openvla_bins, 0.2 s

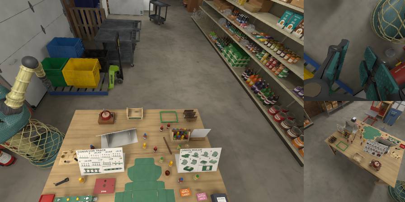R -1356 -155 1777, -6 66 75, -84 38 -40, 32. Base. Camera 1518, 6 -66 -75

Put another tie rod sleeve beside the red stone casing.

128 128 128 128 128 128 73 92 128 127
